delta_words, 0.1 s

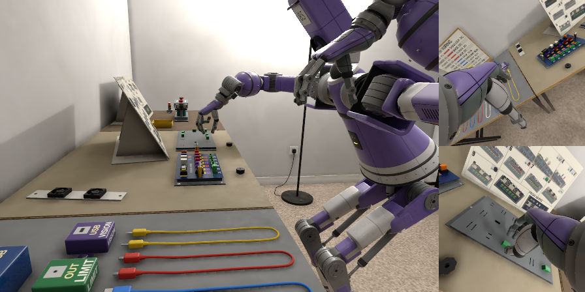R -47 266 1233, 0 100 0, -99 0 -12, 24, tips 15 27 125, 24 66 126, 6 67 126, -10 40 66. L 223 58 601, 0 100 0, 99 0 10, 96, tips 15 12 123, 21 -106 124, 4 -106 125, -13 -107 122. Base. Camera 317, 0 26 96, 100 -1 0

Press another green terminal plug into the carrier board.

R left 1 down 9 tipaway 0t500500500i500500500m500500500r500500499 L right 0t500500500m500500500 B500500500
